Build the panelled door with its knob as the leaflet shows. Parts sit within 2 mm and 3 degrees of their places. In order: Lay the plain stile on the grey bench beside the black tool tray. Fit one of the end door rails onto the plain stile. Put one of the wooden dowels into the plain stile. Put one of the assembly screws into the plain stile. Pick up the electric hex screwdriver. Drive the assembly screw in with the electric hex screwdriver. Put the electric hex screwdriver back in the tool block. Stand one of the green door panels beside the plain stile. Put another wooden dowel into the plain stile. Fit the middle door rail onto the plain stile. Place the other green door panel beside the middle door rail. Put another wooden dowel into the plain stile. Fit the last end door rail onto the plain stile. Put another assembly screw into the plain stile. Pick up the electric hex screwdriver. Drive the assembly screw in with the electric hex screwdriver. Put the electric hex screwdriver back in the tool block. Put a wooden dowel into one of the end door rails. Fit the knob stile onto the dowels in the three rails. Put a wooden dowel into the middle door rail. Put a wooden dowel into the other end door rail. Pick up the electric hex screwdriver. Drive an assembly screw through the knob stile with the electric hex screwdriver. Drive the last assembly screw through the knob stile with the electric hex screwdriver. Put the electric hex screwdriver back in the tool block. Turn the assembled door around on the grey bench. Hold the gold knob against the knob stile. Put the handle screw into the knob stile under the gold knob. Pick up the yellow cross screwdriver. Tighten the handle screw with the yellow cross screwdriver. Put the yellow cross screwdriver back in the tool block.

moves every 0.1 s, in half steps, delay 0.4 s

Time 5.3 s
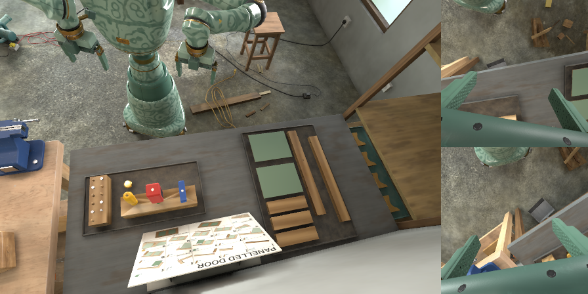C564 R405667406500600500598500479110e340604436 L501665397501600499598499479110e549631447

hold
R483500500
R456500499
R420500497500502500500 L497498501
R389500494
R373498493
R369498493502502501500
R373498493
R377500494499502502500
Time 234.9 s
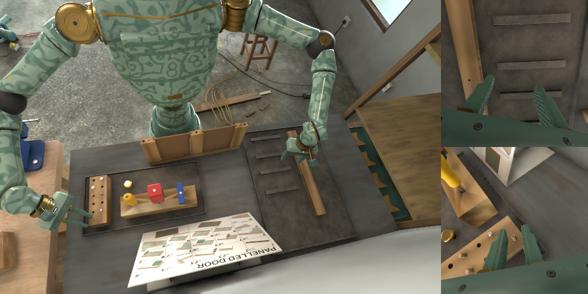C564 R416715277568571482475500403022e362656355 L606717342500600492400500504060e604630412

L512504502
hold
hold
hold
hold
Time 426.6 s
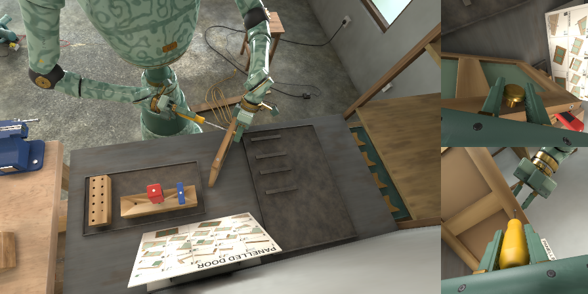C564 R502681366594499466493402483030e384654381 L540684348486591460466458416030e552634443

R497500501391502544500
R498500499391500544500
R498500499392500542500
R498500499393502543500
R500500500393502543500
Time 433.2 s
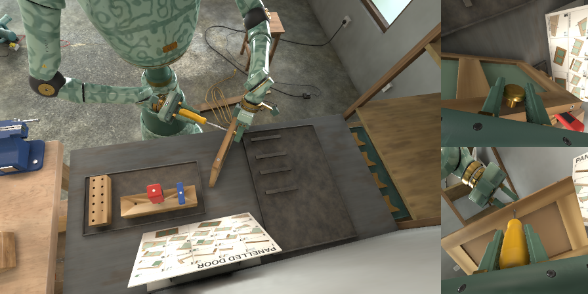C564 R503681365593499463464521409030e388651371 L541684348487591460466458416030e552634443

R499500502391500544500
R497500501391502544500e491506524
R498498499392502542500
R500498500392500542500
R500500500391500544500
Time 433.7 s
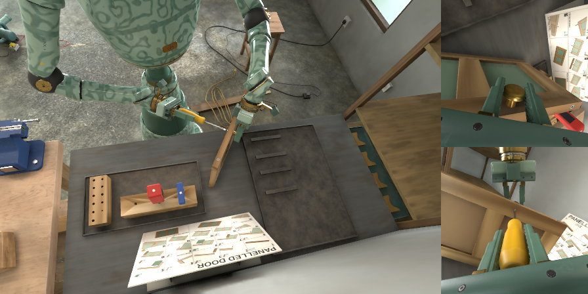C564 R502681366594499465473432431030e385653376 L541684348486591460466458416030e552634443

R498500499391500544500
R498498499392500542500
R498500499391500544500
R498500499391502544500
R497500501392502542500
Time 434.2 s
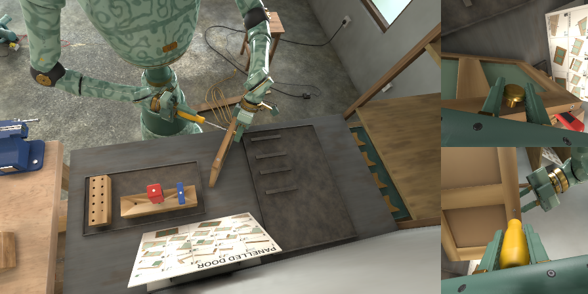C564 R502681366594500465509403522030e383655384 L541684348486591460466458416030e552634443

R497500501392502542500
R498500499391500544500
R498498499393500544500
R500498500393500543500
R500498500392502542500
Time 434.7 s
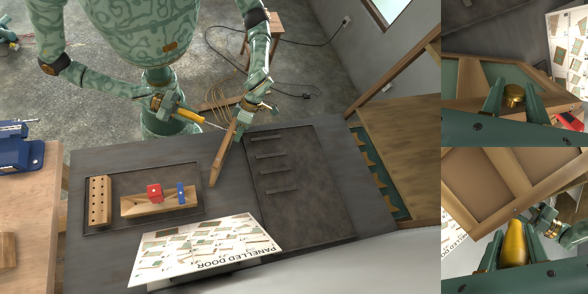C564 R502681366593501464535475590030e383657398 L541684348486591460466458416030e552634443

R498498499392500542500
R497500501399500540500
R500498500436500526500
R500498500476500508500
hold
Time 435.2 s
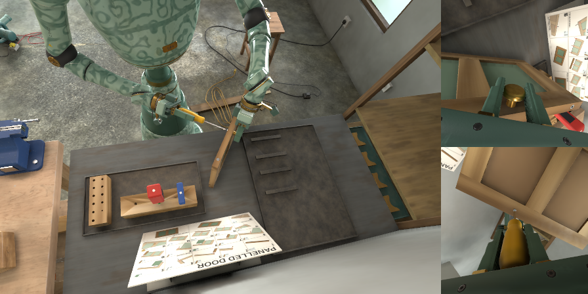C564 R502681366593501463525573564030e386658409 L541684348486591460466458416030e552634443

hold
R512500496500500500500
R522500493507502498500
R517500493541502485500
R508500496579500469500
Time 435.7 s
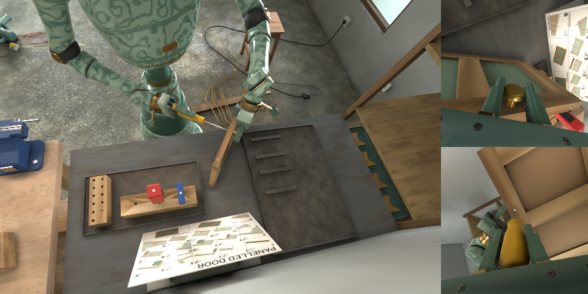C564 R502681366593500462508597521030e387659412 L541684348486591460466458416030e552634443

R504500499596498462500
R504500499601498460500
R504500499601498460500
R504498499596498462500
R504498499561498477500e495498473
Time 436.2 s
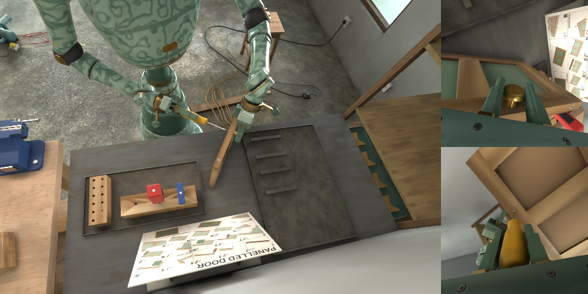C564 R504681365592501462519586547030e389659410 L541684348486591460466458416030e552634443

R504498499524498492500
hold
hold
R504500499542500483500
R504498499584500466500
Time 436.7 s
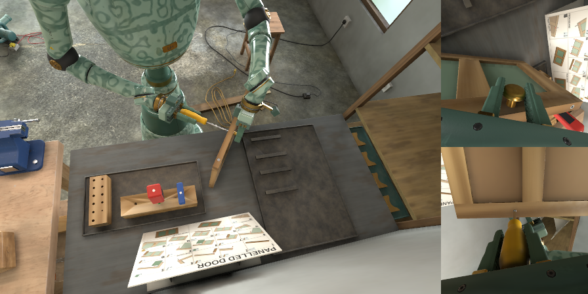C564 R504681365593502463536518592030e387659404 L541684348487591460466458416030e552634443

R504498499601498460500
R504498499601498460500
R504498499601498460500
R505498498594498462500
R505498498562498475500
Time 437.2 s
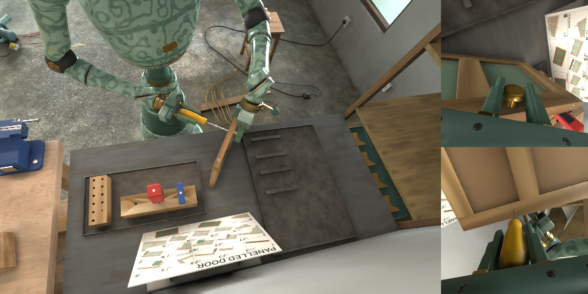C564 R504681365593502463536485592030e386658401 L541684348487591460466458416030e552634443

hold
hold
R504498499
R504498499508500496500
R504498499542500483500
